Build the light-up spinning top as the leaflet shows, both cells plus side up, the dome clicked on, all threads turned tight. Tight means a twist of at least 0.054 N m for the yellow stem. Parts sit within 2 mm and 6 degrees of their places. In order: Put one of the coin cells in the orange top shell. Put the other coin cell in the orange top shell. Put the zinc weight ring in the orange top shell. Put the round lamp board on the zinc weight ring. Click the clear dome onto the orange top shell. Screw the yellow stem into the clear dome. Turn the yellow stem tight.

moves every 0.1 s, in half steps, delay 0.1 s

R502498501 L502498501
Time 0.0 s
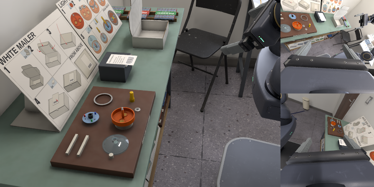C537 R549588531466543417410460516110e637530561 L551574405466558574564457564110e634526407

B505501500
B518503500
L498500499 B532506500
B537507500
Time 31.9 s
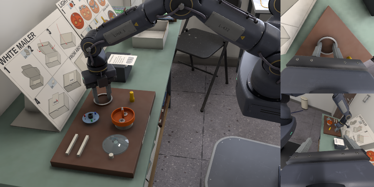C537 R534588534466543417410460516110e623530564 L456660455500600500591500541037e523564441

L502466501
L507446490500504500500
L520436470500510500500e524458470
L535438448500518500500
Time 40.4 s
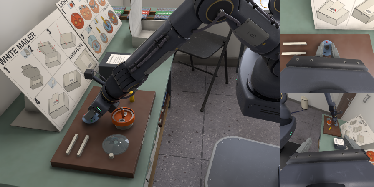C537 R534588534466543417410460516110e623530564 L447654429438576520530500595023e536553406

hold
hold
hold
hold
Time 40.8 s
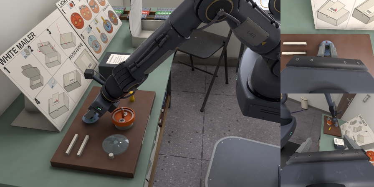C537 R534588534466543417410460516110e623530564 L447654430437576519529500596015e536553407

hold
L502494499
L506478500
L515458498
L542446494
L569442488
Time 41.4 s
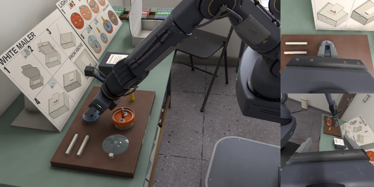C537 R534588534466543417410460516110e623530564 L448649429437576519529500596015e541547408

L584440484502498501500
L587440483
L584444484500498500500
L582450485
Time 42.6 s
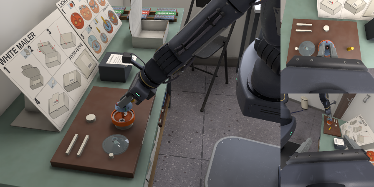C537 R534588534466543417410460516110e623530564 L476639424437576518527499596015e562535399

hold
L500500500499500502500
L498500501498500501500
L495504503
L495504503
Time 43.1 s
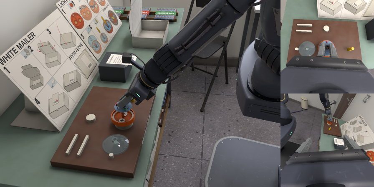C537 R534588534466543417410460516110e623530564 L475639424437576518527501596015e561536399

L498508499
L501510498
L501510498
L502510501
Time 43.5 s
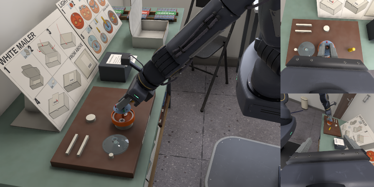C537 R534588534466543417410460516110e623530564 L475641424437576517527501596015e560537398

L502510501
L502510501
L502510501
L502508501
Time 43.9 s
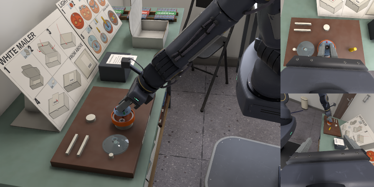C537 R534588534466543417410460516110e623530564 L474644424437576517527501596015e558539396

L502510501
L502510499
L502510499
L502510501
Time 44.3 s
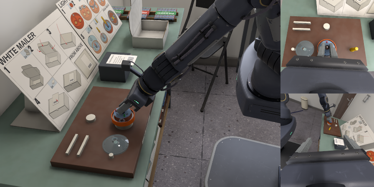C537 R534588534466543417410460516110e623530564 L474646424437576517527501596015e557541395

L502510501
L502510501
L502510499
L502510501
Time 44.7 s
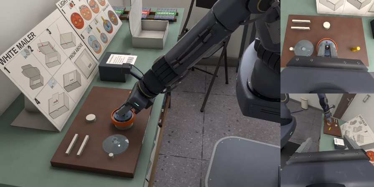C537 R534588534466543417410460516110e623530564 L474649424437576517527501596015e556543392

L502510501
L502510501e491506501
L502508499e493504504
Le495502503
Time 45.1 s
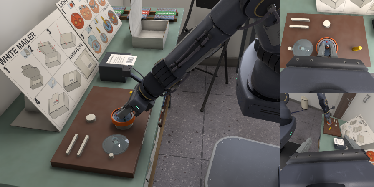C537 R534588534466543417410460516110e623530564 L474651424437576517527501596015e554544392

L502498501
hold
hold
L502498499
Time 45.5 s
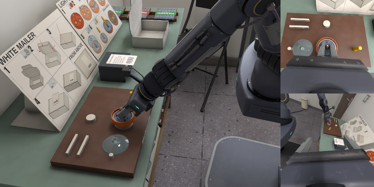C537 R534588534466543417410460516110e623530564 L474651424437576517527501596015e554544392

hold
hold
L502498501500500500510
L502498501500500500507
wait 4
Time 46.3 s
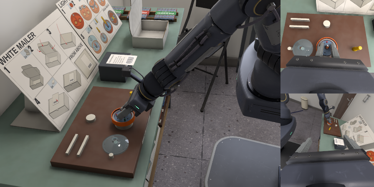C537 R534588534466543417410460516110e623530564 L474651424437576517527500596022e554544392

L502488501
L502470501
L502448501
L502430499
L499438483500496500500
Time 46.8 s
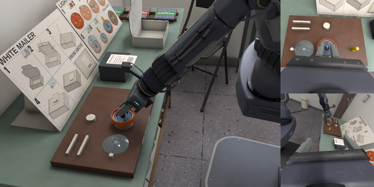C537 R534588534466543417410460516110e623530564 L474644424437576517527501596022e560537398

L493468454500488500500
L487504427501482498500
L483528413501480498500
L483536413501480498500
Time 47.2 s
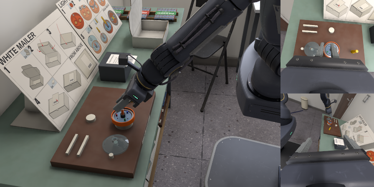C537 R534588534466543417410460516110e623530564 L473638416436576513520500598022e562535400

L486538423501482498500
L492530450500486500500
L497526474
L500518492
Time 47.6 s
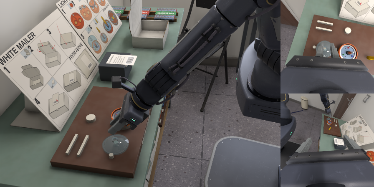C537 R534588534466543417410460516110e623530564 L469646401436577506508500600022e557541394

hold
L502500501
hold
hold
hold
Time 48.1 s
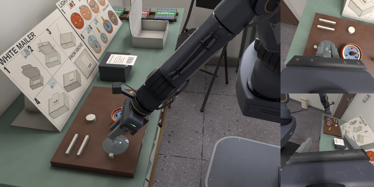C537 R534588534466543417410460516110e623530564 L469648400436577505507500600022e556543392

L502504501498500499504
L502510501
L502518501
L502520499
L502518499
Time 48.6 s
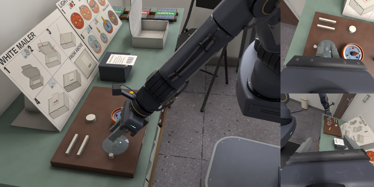C537 R534588534466543417410460516110e623530564 L469651400436577504507501600024e555545390

L502512501
L502508501
hold
hold
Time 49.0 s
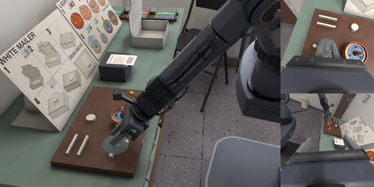C537 R534588534466543417410460516110e623530564 L469654400436577504507501600026e554547388

hold
L502498501500500500474
hold
hold
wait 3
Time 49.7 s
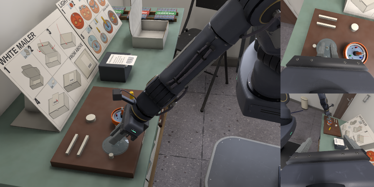C537 R534588534466543417410460516110e623530564 L469654400436577504507501600017e554547389

L502488501
L502468501
L505444510500504500500
L510426528500510500500
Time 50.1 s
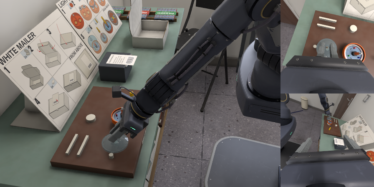C537 R534588534466543417410460516110e623530564 L469650400436577504507501600017e555545390

L514422550502516501500
L518426572502522501500
L522438586502526501500
L521446590500528500500
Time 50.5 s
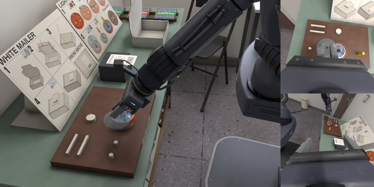C537 R534588534466543417410460516110e623530564 L472635411437577513520500598017e562535401

L519472575500524500500
L511516541500514500500
L505544516
L501542502
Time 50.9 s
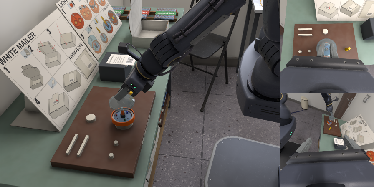C537 R535588534466543417410460516110e623530564 L475633424439577521533500594017e566532404

L502524499
L502508499
hold
hold
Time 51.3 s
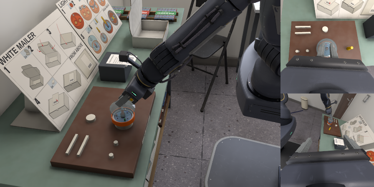C537 R534588534466543417410460516110e623530564 L475638424439577521533500594017e562535400

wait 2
L502500501
L500504500
L500510500
L500510500
L502510501
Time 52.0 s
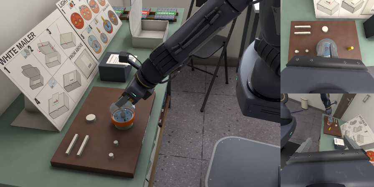C537 R534588534466543417410460516110e623530564 L474639424439577521533500594017e561536399

L502510501
L502510501
L502510501
L502510499
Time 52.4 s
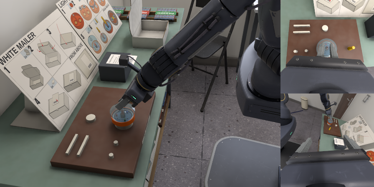C537 R534588534466543417410460516110e623530564 L474641424439577521533500594017e560537398

L502510499
L502510501
L502510501
L502510501
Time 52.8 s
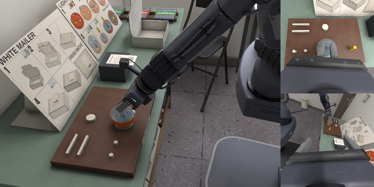C537 R534588534466543417410460516110e623530564 L474644424439577521533500594017e558539396

L502510499
L502510501
L504514501
L504518501
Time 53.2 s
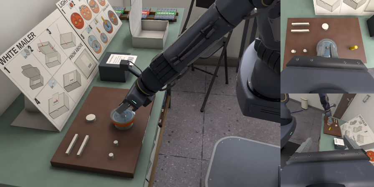C537 R535588534466543417410460516110e623530564 L474645424439576521533500594017e558541394

L504522501
L504526499
L502530499
L502532499
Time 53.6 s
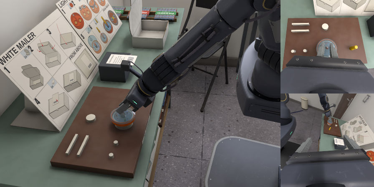C537 R535588534466543417410460516110e623530564 L474645424438575521533501594017e557542392

L500500500501500498500
hold
hold
hold
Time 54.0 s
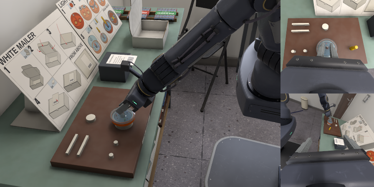C537 R534589534466543417410460516110e623530564 L474646424438576521533500594017e558542393

hold
hold
L504500501501502498510
L504500501501502496508
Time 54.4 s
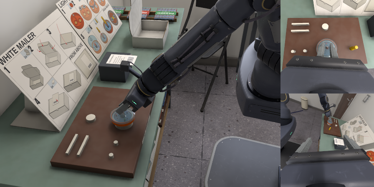C537 R534588534466543417410460516110e623530564 L474646424438576521533500594017e558542393

hold
hold
hold
hold
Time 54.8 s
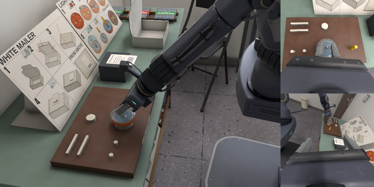C537 R534588534466543417410460516110e623530564 L474646424440577522534499594025e557541394

L502492499
L502474499
L503460503498500499500
L505462512495500494500
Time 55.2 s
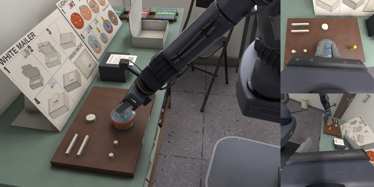C537 R534588534466543417410460516110e623530564 L474642424440577522534500594025e560537398

L505472518495502488500
L506476521496502486500
L509486526493502481500
L512500537491502476500
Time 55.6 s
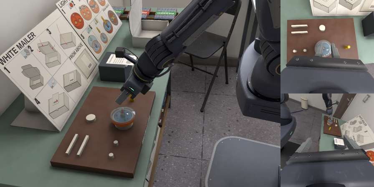C537 R534588534466543417410460516110e623530564 L476637429448583520535499594025e560531413

L513510546488504471500
R502500501 L516514551487504467500
L516514549485504466500
L516514551485504466500
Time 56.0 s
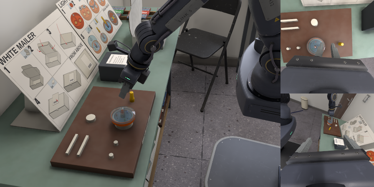C537 R534588534466543417410460516110e623530564 L478639437465593514537500593025e556531425

L516512551485504466500
L516512549487504467500
L517512547489504467500
L514512542490504472500
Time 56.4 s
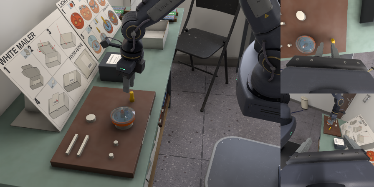C537 R534589534466543417410460516110e623530564 L481642449491600504540500592025e549536443

L511514533492504479500
L507518517495502488500
L503518503
hold
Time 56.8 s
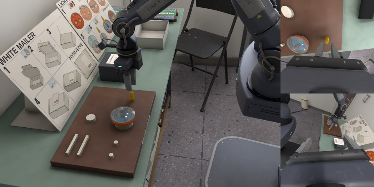C537 R534589535466543417410460516110e623530564 L483645453502600500541499591025e545540449

hold
hold
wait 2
L500508500501500502500
L498516499501500504500
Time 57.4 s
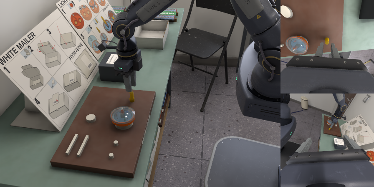C537 R534588534466543417410460516110e623530564 L483646453502600500542499591025e544540449

L500526500
L500530500
L501528498
L502520499
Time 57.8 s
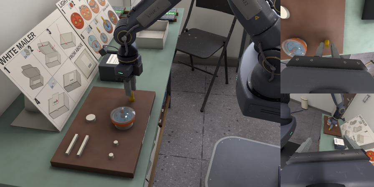C537 R534588534466543417410460516110e623530564 L482652453500600500542500591025e543542450

L502510499
L502504499
hold
hold
